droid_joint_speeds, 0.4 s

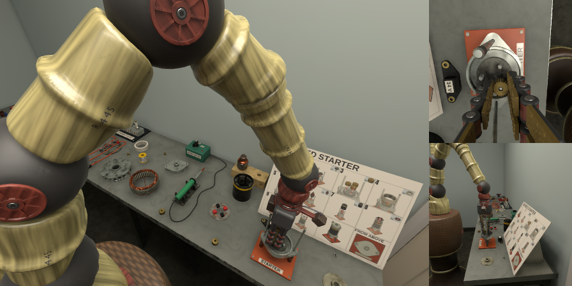R joints 36 14 24 107 0 34 -128, 433 -293 100, 0 0 -100, -100 -3 0, 20. Torso joints 198. Base. Camera 40 -297 710, 69 41 -60, 52 -85 2

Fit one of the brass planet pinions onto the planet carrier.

[0.00, 0.00, 0.00, 0.00, 0.00, 0.00, 0.00, 0.77, 0.000, 0.000, 0.000, 0.000]
